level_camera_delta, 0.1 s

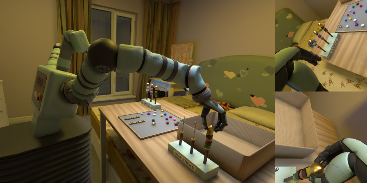R 276 236 483, -1 100 -1, 98 1 -22, 19, tips 12 23 104, 18 54 105, 3 55 105. L -239 132 1264, 0 100 0, -100 0 -4, 81, tips 13 10 103, 18 -89 104, 3 -90 105. Base. Camera 1209, 1 23 97, 100 -5 0

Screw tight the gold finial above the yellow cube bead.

R501500501500553500486t502509498i499493498m500498499 L500500500 B500500500
